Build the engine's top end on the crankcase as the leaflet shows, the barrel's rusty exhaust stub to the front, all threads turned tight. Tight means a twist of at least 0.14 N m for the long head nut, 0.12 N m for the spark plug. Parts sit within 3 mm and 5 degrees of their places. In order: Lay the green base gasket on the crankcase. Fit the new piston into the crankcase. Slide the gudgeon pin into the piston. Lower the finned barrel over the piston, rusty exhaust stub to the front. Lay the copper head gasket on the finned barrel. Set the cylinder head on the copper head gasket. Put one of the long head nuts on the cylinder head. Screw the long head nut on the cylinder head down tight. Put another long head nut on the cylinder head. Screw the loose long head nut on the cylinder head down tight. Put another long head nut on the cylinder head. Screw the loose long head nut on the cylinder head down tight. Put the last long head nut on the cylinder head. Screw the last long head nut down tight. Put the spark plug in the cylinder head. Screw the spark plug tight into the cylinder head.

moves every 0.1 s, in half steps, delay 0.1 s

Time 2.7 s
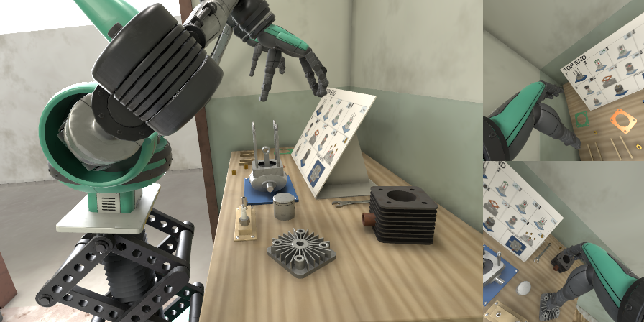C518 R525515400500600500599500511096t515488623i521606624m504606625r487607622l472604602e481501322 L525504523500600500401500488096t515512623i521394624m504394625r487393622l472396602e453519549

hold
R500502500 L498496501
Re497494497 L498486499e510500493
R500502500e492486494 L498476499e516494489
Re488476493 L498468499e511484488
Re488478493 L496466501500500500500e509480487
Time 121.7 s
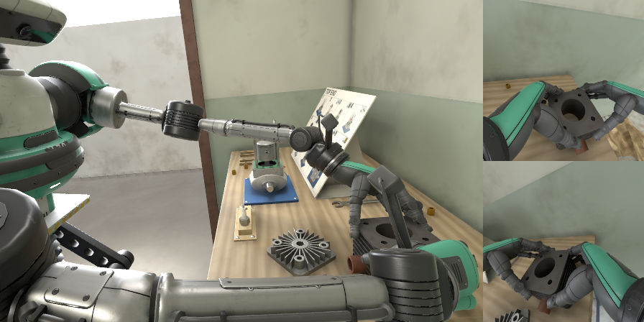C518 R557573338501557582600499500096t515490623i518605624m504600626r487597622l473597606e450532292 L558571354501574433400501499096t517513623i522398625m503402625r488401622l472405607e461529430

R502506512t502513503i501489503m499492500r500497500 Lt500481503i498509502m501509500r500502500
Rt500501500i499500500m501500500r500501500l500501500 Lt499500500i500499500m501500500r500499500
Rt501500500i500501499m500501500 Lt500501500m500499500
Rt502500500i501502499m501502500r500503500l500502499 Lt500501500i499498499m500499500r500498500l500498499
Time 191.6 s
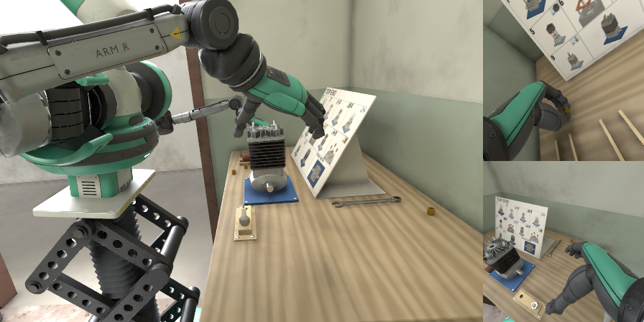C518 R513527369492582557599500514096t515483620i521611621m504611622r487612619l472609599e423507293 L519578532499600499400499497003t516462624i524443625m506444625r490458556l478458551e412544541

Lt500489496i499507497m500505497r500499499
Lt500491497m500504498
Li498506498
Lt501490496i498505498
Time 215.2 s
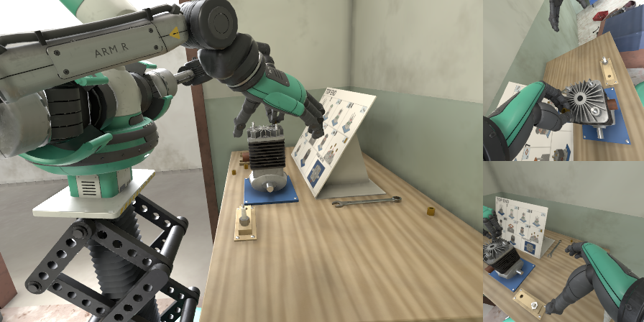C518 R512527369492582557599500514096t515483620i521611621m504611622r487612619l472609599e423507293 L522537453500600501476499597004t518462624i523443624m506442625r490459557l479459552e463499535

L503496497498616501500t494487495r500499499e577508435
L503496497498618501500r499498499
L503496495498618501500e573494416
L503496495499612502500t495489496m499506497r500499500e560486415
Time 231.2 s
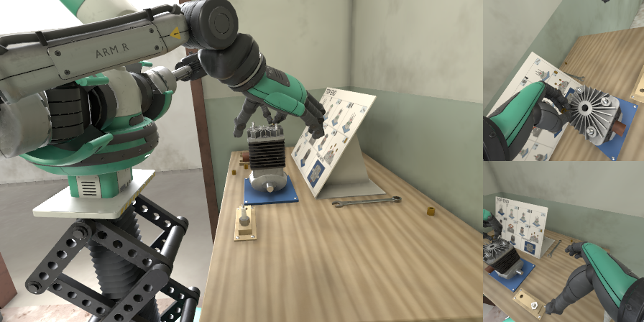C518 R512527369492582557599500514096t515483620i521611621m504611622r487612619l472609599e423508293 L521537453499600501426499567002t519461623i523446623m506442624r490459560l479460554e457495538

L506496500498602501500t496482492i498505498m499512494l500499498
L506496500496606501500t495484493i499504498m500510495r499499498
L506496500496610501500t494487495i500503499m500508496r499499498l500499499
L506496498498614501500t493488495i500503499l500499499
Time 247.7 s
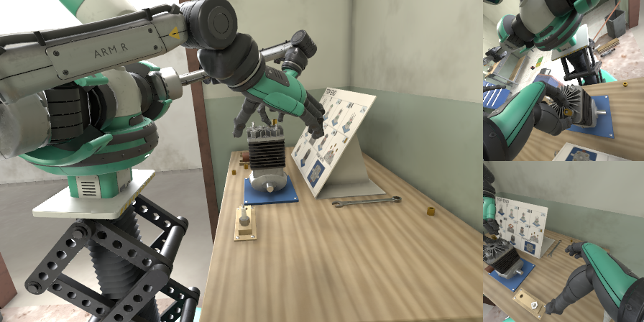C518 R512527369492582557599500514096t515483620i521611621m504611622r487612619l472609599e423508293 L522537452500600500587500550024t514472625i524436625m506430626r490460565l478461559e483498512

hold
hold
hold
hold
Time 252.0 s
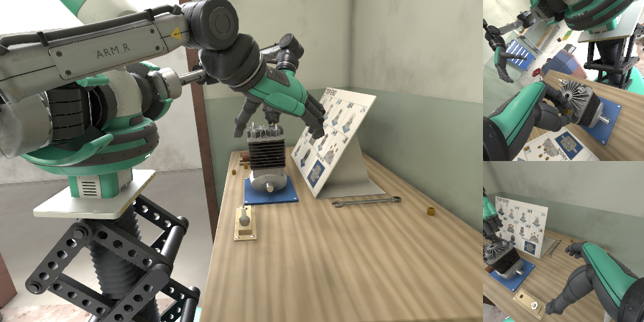C518 R513527369492582557599500514096t515483620i521611621m504611622r487612619l472609599e423508293 L522537453499600500553501585008t515467625i524444626m506444626r490460566l479461559e475498523

L500500500499528498500t501482495i498507497m500506496r500499499l500500499
L501500502499552498500t503469487i497513494m499511493r500500497l500500497
L500498500500566500500t504467485i496515493m499514492l501500497
L499498498500564500500t503465483i496518492m499515491r500500497e533498450
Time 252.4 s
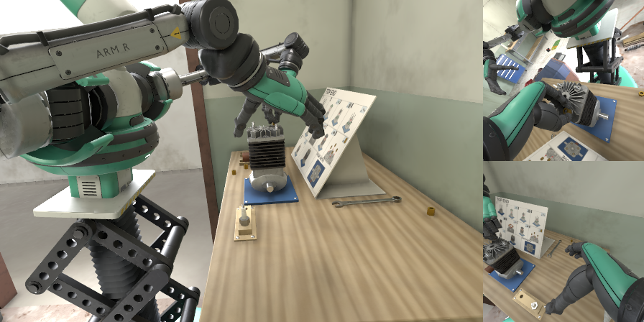C518 R513527369492582557599500514096t515483620i521611621m504611622r487612619l472609599e423508293 L522537453500600499576501564003t518463624i524444626m505445625r490460563l479461557e480499517

L499498498500540500500t501466482i495520490m500516490r500500497l501499498
L499498498500516500500t498475488i496515493m500511493r500500498l500500498
Lt496495498i497500500m501505498r500500501l500501500
L498498494502500499500t497506502i500492503m501500501l500501501
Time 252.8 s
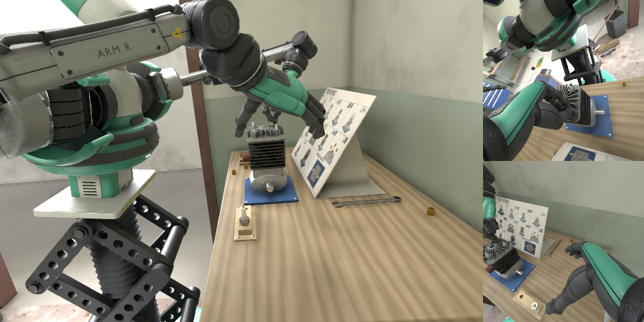C518 R513527369492582557599500514096t515483620i521611621m504611622r487612619l472609599e423508293 L523537453499600499587501549000t522458622i525450624m503445625r491460561l479461555e483498513

Lt497507501i499492502m501499500
L498498494t498506501i500493501m501499499
Lt498504500i499496500m501498499
Lt497506500i499493500m501493500r500500501l500500501
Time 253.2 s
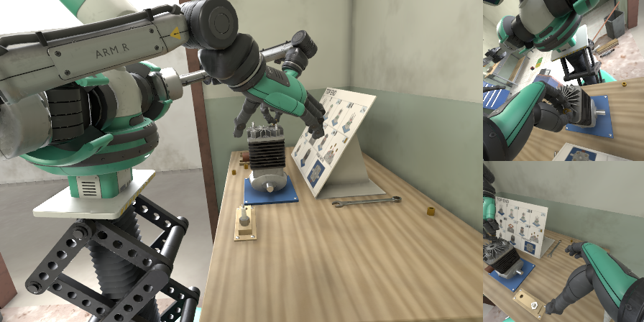C518 R513527369492582557599500514096t515483620i521611621m504611622r487612619l472609599e423508293 L522537453500600500587500549009t521466624i524441625m504443625r491460562l479461556e483498513

Lt495507500m501493500r500500502l500500502
Lt496505501i500496500m501495501
Lt497501501r500500502l500500502
Lt499499500m501499500
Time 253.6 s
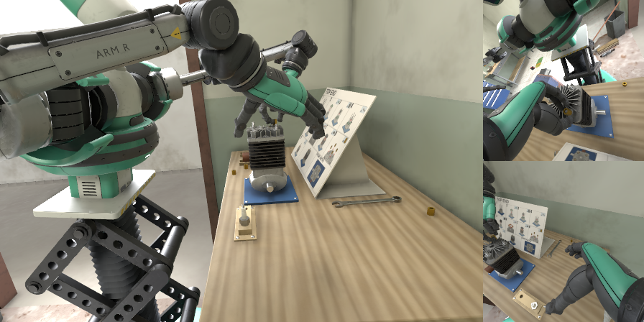C518 R513527369492582557599500514096t515483620i521611621m504611622r487612619l472609599e423508293 L522537453500600500587500549021t516472625i524435626m506436625r491460564l479461558e483498513

hold
Lr499500501l500500501
Lt499500500
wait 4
L500488500
L500474500
L500462500
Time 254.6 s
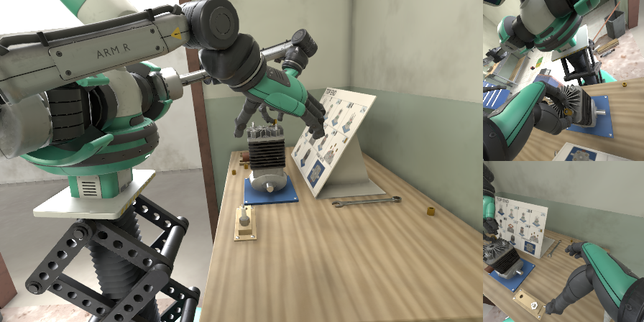C518 R513527369492582557599500514096t515483620i521611621m504611622r487612619l472609599e423508293 L522535453500600500587500550020t515471624i524435625m506436625r490460566l478461560e483498512

L500460500
L500472500
Le498490499
hold
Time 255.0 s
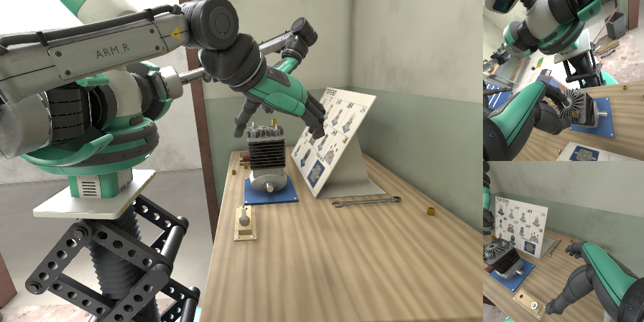C518 R513527369492582557599500514096t515483620i521611621m504611622r487612619l472609599e423508293 L522529453500600500587501550020t515471624i524435625m506436625r490460566l478461560e483496511

hold
L482506530500502500500t500502500i500498500m500498500
L466510562500504500500
L456528584500506500500i500499500e451514573
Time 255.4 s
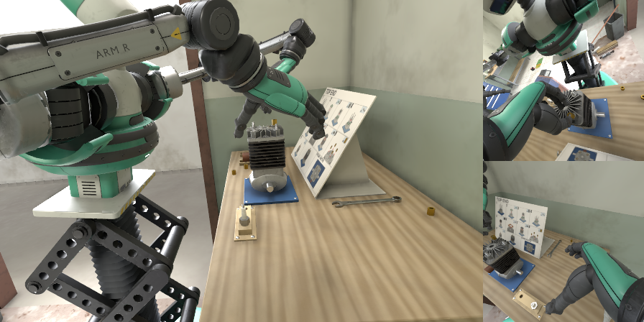C518 R513527369492582557599500514096t515483620i521611621m504611622r487612619l472609599e423507293 L520529456500600500587500549022t515472624i524434625m506435625r490460566l478461560e482495513

L455546587500506500500
L457564580500506500500
L462578570501506502500
L466586562501508502500
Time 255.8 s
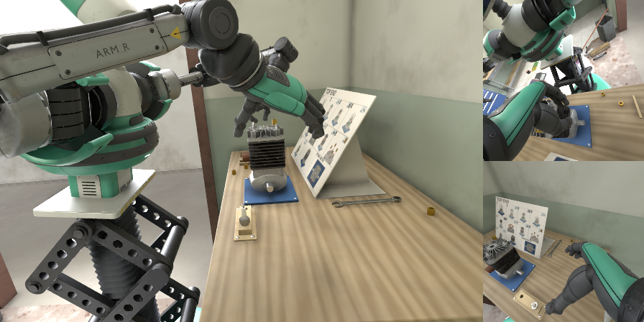C518 R513527369492582557599500514096t515483620i521611621m504611622r487612619l472609599e423508293 L510543475500600499590500544024t515473624i524434625m506434625r490460566l478461560e469502531

L468588560500508500500e457530538
L468588560500506500500e456522534
L468588560500506500500
L467586558500506500500
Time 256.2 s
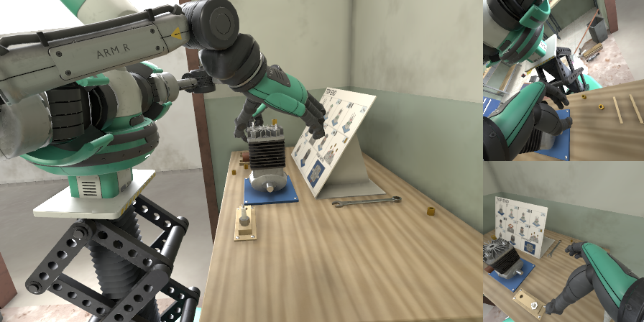C518 R513527369492582557599500514096t515483620i521611621m504611622r487612619l472609599e423508293 L504559486500600499591500540024t515473624i524434625m506434625r490460566l478461560e462507537

L470582555500506500500
L476564545
L483546532500504500500
L490524516
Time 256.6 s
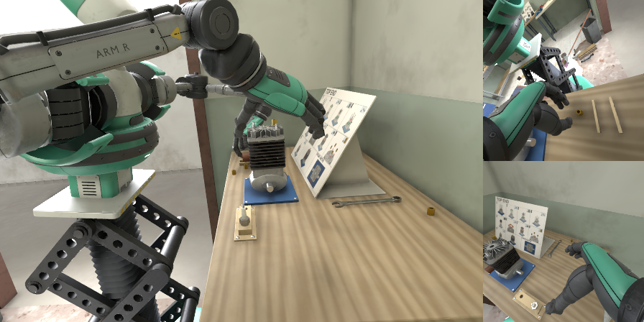C518 R513527369492582557599500514096t515483620i521611621m504611622r487612619l472609599e423508293 L498576498500600499593500537024t515473624i524434625m506434625r490460566l478461560e453512542

L497508505
hold
hold
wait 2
L498516501500486500500
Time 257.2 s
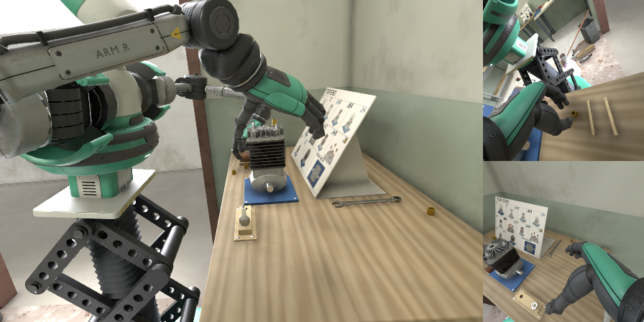C518 R513527369492582557599500514096t515483620i521611621m504611622r487612619l472609599e423508293 L498577498500600499593500536024t515473624i524434625m506434625r490460566l478461560e452512542

L498532501500474500500
L496536501501478502500
L498528501500490500500
L500524500
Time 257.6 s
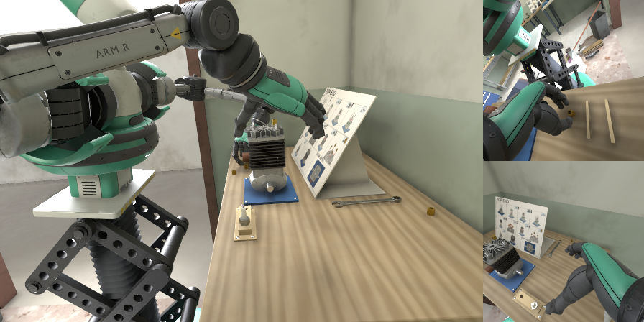C518 R513527369492582557599500514096t515483620i521611621m504611622r487612619l472609599e423508293 L497583498499600500588501548024t515473624i524434625m506434625r490460566l478461560e451514543

L500520500
L500512500
hold
hold
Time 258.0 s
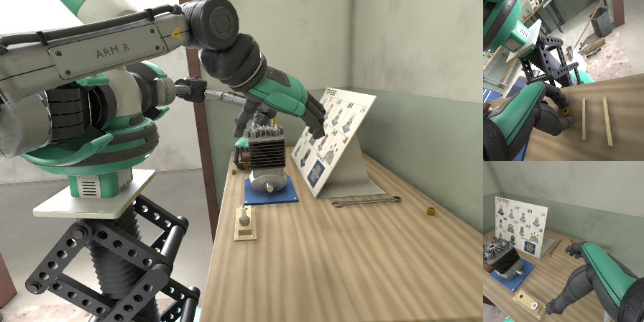C518 R513527369492582557599500514096t515483620i521611621m504611622r487612619l472609599e423508293 L497586498500600500587500548024t515473624i524434625m506434625r490460566l478461560e451515543

Lt500497500i500503500m500502500
Lt500495500i500505500m500504500
Li500506500m500504500
Lt500495500i500506500m500504500
Lt500495500i500505500m500504501
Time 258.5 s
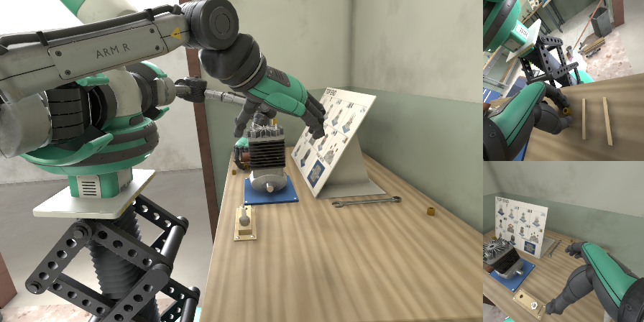C518 R513527369492582557599500514096t515483620i521611621m504611622r487612619l472609599e423508293 L497586499500600500588500548016t515470625i524439626m506438625r490460566l478461560e451515543

Lt500494500m500504501
Lt501492498i499504499m500503499
Lt502481494i498510497m499508496r500499498l501499498
Lt503476491i497513495m499510495r500500497
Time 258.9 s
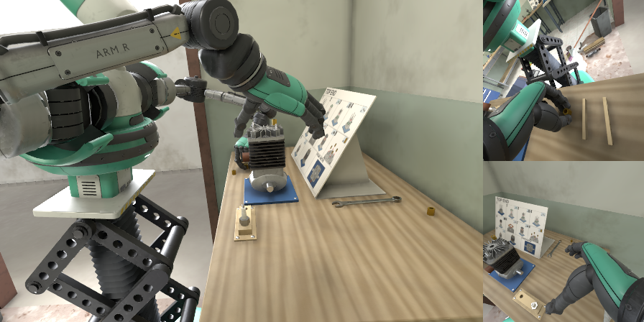C518 R513527369492582557599500514096t515483620i521611621m504611622r487612619l472609599e423508293 L497586499500600500588500548008t515465624i524442626m506443625r490460566l478461559e451515543

Lt503482493i498512495m500506497l501499497
Lt504485495i498511496m500503499r500500497
Lt506490497i498510497m500498501r500500497l501500498
L498502501t506492497i498509497r500500497l500500498
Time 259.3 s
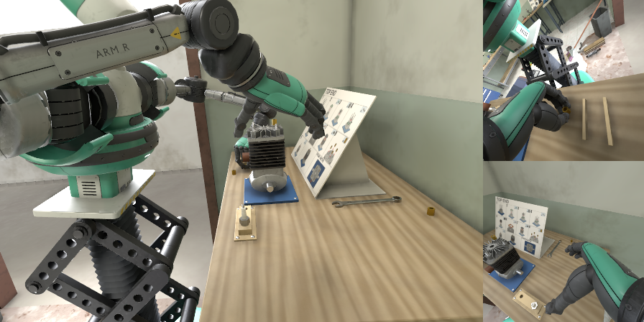C518 R513527369492582557599500514096t515483620i521611621m504611622r487612619l472609599e423508293 L497586498500600500588500548001t512461623i524443626m506448622r490460562l479460556e451515543

Lt506495499i498508498m500496502r500500497l500500498
L498494501t505497499i498507498m501496502l500500498
L498486501t505497500i498506498r500499498l500499498
L500476500t504497500
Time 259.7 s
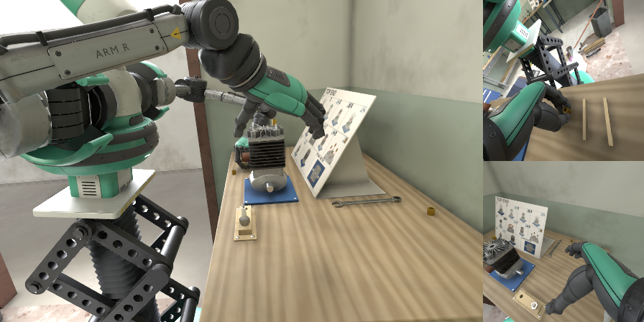C518 R513527369492582557599500514096t515483620i521611621m504611622r487612619l472609599e423508293 L497585498500600500588500548005t514464624i524442626m506445624r490460559l478460554e451514543

L501468502t503497499i499506498r500498500
L500462500t502497499i499505498m500499500r500499501l501500501e495482504
L500460500t501497499i499504498r500500502l501501502e495484504
L500474500t501496499r500501502l501501503
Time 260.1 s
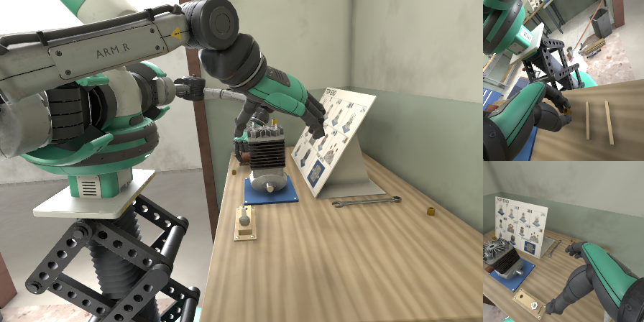C518 R513527369492582557599500514096t515483620i521611621m504611622r487612619l472609599e423508293 L497579499500600499588500548007t515466625i524443626m507444624r490458559l479459553e450512544

L500490500t502492498i499506498m500501499r500500501l500501501
Lt502488497i499508498m499503499r500499498l500499499
Lt502487496i498509497m499504498l500499498
Lm500503499r500499497l500499498
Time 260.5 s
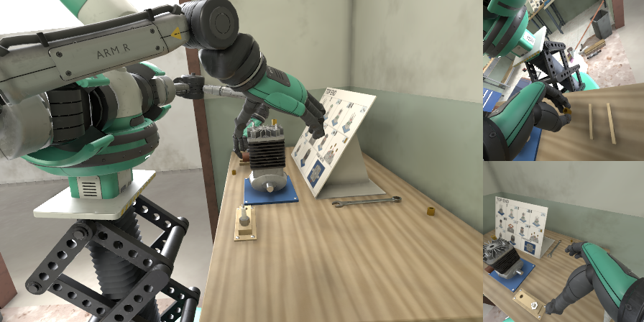C518 R513527369492582557599500514096t515483620i521611621m504611622r487612619l472609599e423508293 L497576499500600499588500548005t514464624i525443626m506445624r490458559l478459554e450512544

Lt504492498i498509497m500501500l500499498
Lt504494498i498508497r500499498
Lt504495499m500500501
L499496498t503496499i498506498m500499501
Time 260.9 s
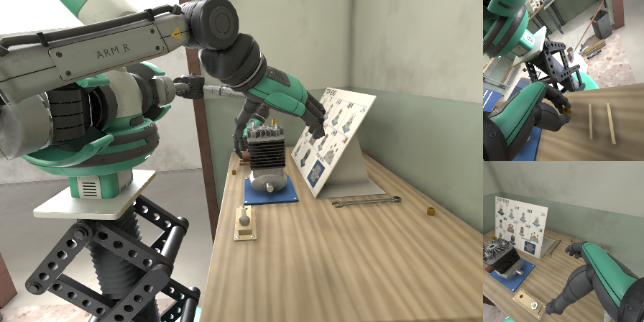C518 R513527369492582557599500514096t515483620i521611621m504611622r487612619l472609599e423508293 L497576498500600499588500548004t514464624i524443626m506446624r490457557l478458552e450512544

L503472482t503496499m500498501r500501501l501501501
L506444465t502497499r500501503l501501502
L508420450500502500500i499505498m500498500r500501503l501501503
L508408441t501497499i500504499r500501503l500501503
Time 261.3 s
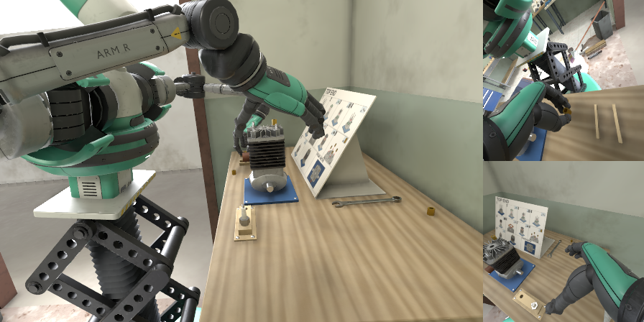C518 R513527369492582557599500514096t515483620i521611621m504611622r487612619l472609599e423508293 L498569494500600499588500548007t514466624i524443626m506444625r490458559l479459553e452510542

L509404439500502500500t502495499i499505499m501500500
L509404439t502491498i499507498m500502499e539468476
L509404439500502500500t502490497i498508497m500503499r499499498l500499498e541462471
L508408437500502500500t502492498
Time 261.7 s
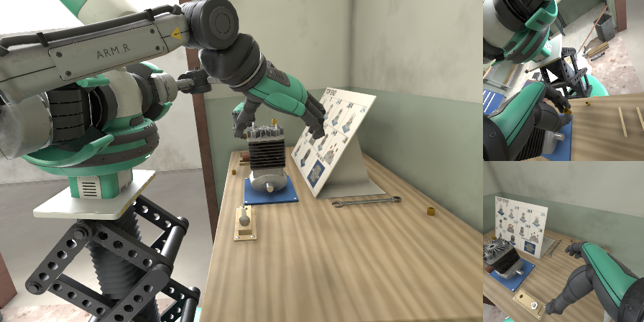C518 R513527369492582557599500514096t515483620i521611621m504611622r487612619l472609599e423508293 L500551482500600500588500547006t514465624i524443626m506444624r490459561l478460555e458506539

L510416428501504502500t503494499i498506498m500500501r500499497
L513426417t503495499i499506498
L516444406500502500500t503496499i499505498m500499500r500501500e558466441
L515464397t502497499m500499500r500501502l501501501e556472435
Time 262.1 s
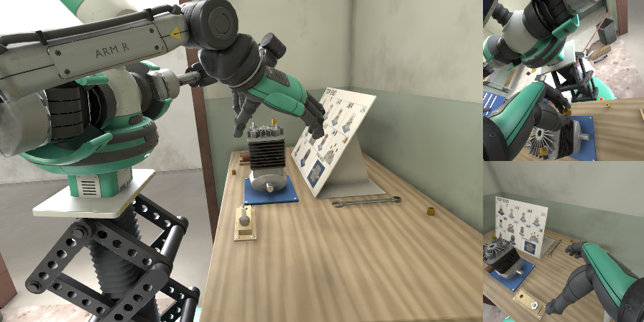C518 R513527369492582557599500514096t515483620i521611621m504611622r487612619l472609599e423507293 L502533467499600500589501545006t514465625i524443626m506445625r490458558l478459553e468499530

L514482392498502501500i499504499r500501503l501501502e556480429
L514496394t502497499m500499500r500500503e550488429
L512512415499502498500t502496499l500500502
L509520441
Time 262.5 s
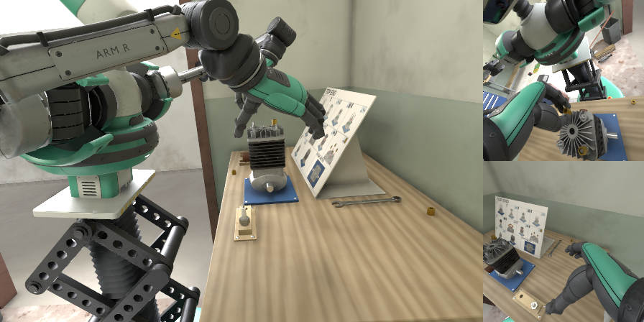C518 R513527369492582557599500514096t515483620i521611621m504611622r487612619l472609599e423508293 L505528445499600500590501544007t514466624i524443626m506444624r490459561l479460555e480494516

L504518472t502495499i499505498
L502506491i499506498m500501500
L501500502498500501500t502494499r500500499l501500499
hold
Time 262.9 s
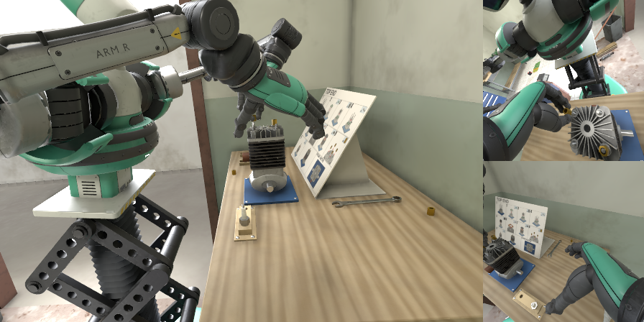C518 R513527369492582557599500514096t515483620i521611621m504611622r487612619l472609599e423507293 L507531437500600500590500544007t514466625i524444626m506444624r490459562l478460556e484495510

hold
Lt502496499i499505498m500499500
Lt502497499i499504498
Li499504499r500500501l500500501
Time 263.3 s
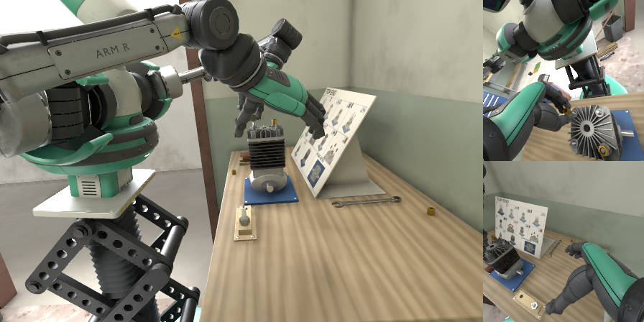C518 R513527369492582557599500514096t515483620i521611621m504611622r487612619l472609599e423507293 L507531437499600500590501543006t514465625i525444626m506445624r490459561l479460555e484495510

Li499503499
Lt502495499i498505499
L500502500
L499506504r500500499l500500499
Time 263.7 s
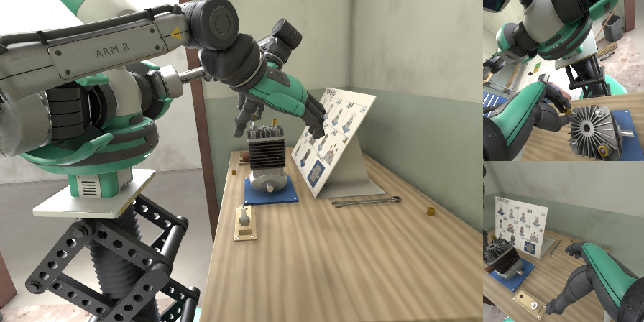C518 R513527369492582557599500514096t515483620i521611621m504611622r487612619l472609599e423507293 L507531437499600500590501543007t515466625i524443626m506444624r490459562l479460556e484495510

L499510504i499505498
L500508500t502496499i499504498
L499506496r500500501l501500501
L499506496t501497499
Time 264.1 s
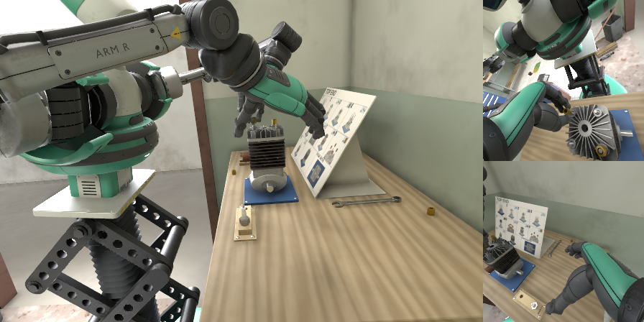C518 R513527369492582557599500514096t515483620i521611621m504611622r487612619l472609599e423507293 L507533437499600500590501543007t514466625i524443626m506444624r490459561l478460555e484496510

L499506498t502495499
L499504498t502494498i499505498m500501500
L500504500t502492498i499506498m500502500r500500498l500500498
L500504500r500500497
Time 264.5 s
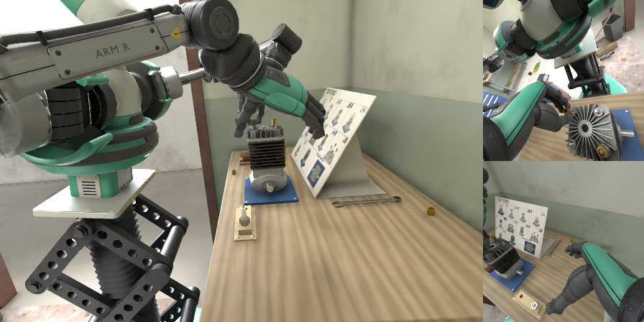C518 R513527369492582557599500514096t515483620i521611621m504611622r487612619l472609599e423507293 L507534437499600500590501543007t514466625i524443626m506444624r490459562l479460556e484496510

L498504501t502492498i499507498l500500498
L498502501t502494498r499499498l500499498
Lt502495499i498506498
Lt503497499m500499500
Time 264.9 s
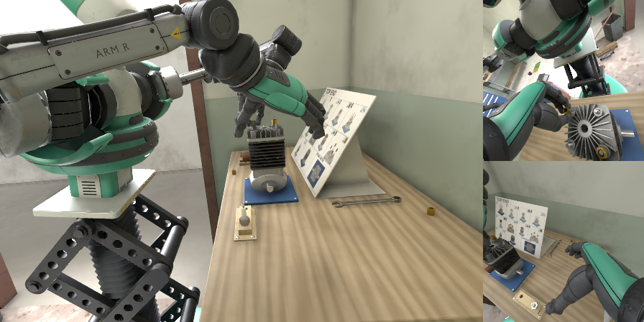C518 R513527369492582557599500514096t515483620i521611621m504611622r487612619l472609599e423507293 L507535437499600500590501543005t514465624i525443626m506445624r490458559l478459553e484496510

Li499505498r500500501l501501501
Lt502497500i499504499m500498501r500501502l501501502
Lt502496499m500499500r500501503
Lt502493498i499506498m500501499r500500501
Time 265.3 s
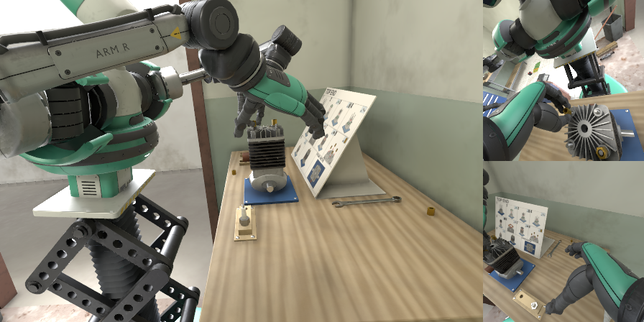C518 R513527369492582557599500514096t515483620i521611621m504611622r487612619l472609599e423507293 L507535437499600500590501543007t515466625i524443626m506444625r490459560l479460555e484496510

Lt502495498i499505498m500501499
L500500500t502497499m500499500
L498504499t502495499i498506498m500500501
L498506499t503491498i498508498m500502500r500500499l500500499
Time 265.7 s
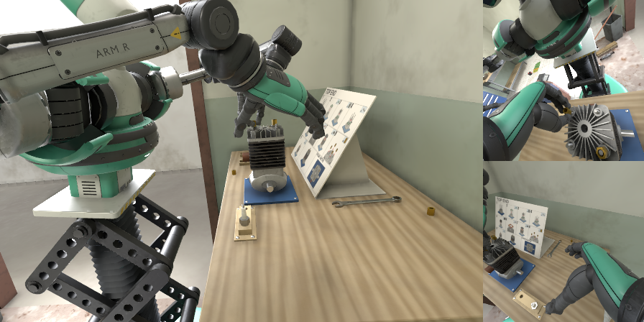C518 R513527369492582557599500514096t515483620i521611621m504611622r487612619l472609599e423507293 L507535437499600500590501543007t514466624i524443626m506444624r490459561l479460555e484497510

L498506499t503487497i498509497m500504499r500499498l500499498
L498504501t503489497i498508497m500502498r500499497
Lt503493498i499507497m500500499l500499498
Lt503494499i499506498m500498501
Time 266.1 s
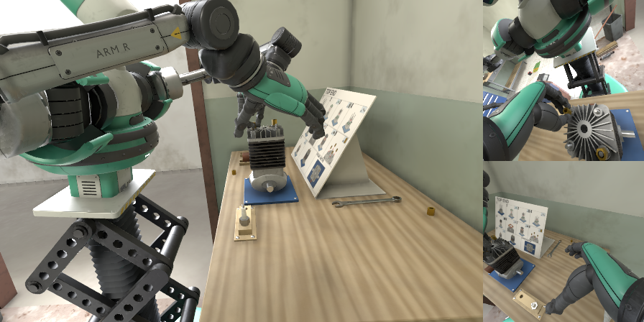C518 R513527369492582557599500514096t515483620i521611621m504611622r487612619l472609599e423507293 L506536437499600500590501543004t514465624i524444626m506446624r490458559l478459553e484497511

Lt503495499i499505498
L498500501t503496499i499504499m500498501r500500502l501501502
L500502500t502496499i499503499r500501503l501501503
L500504500t502496499r500501504
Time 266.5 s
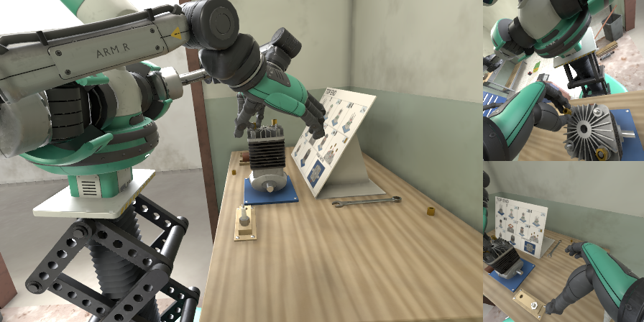C518 R513527369492582557599500514096t515483620i521611621m504611622r487612619l472609599e423507293 L506536437499600500590501543007t514466625i524444626m506444625r490458558l478459553e484497511

Lt502496499m500499500l500501502
Lt502497499r500501502l500501502
Lr500500502
Lt502495499
Lt502492499i499504499m500502500r499500500
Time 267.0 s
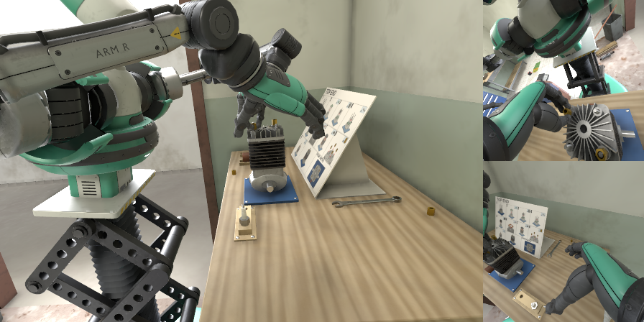C518 R513527369492582557599500514096t515483620i521611621m504611622r487612619l472609599e423507293 L506537437499600500590501543008t514467625i524444626m506443625r490459563l478461557e484497511

Lt502490497i499505498m500503499r500500498l500499498
Lt503491497m500502499r500500497l501499498
L498500501500524500500t501496499i499503499m500499500r500500499l501500499e507494483
L498498501499570498500t500501500i500501500r500500502l500501501
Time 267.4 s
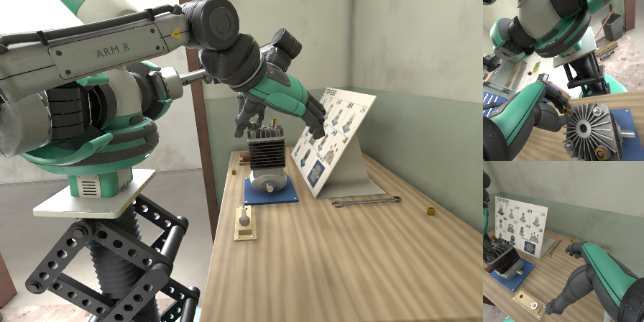C518 R513527369492582557599500514096t515483620i521611621m504611622r487612619l472609599e423507293 L506537437499600500591501542005t514465624i524444626m506445624r490459561l479460555e484497511

L500498500500578500500t500502500i500499500m500497501r500500502e523494445
L499498498500544500500t500503500i500498499m500497500l500500501
L500498500t500503500m500496500
L501500502500502500500t500503500i499498500m500496500
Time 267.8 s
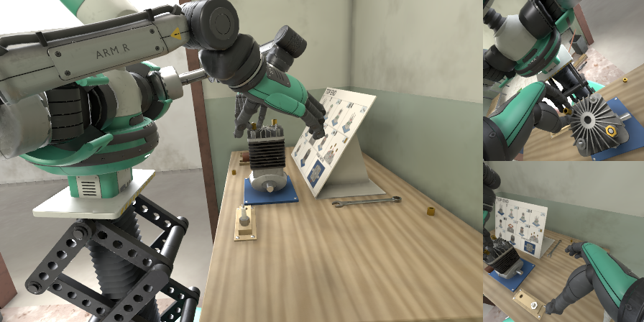C518 R513527369492582557599500514096t515483620i521611621m504611622r487612619l472609599e423508293 L506536437500600499600500503013t514469625i524441625m506441624r490459563l478461557e487496502

Lt501503500i499493500m500495501r500500501l500500501
Li500495500r500500502l500500502
Lt501500500
Lm500499500r500500502l501500502
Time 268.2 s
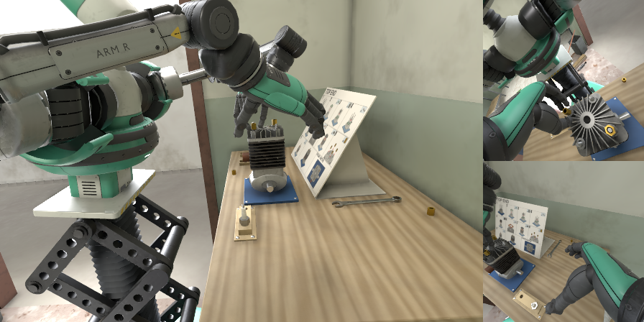C518 R513527369492582557599500514096t515483620i521611621m504611622r487612619l472609599e423508293 L506536437500600500600500503020t515471625i524436625m506437625r490459565l478461558e487496502

Lm500499500
hold
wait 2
L500498500500454500500
L500500500500406500500e470504567
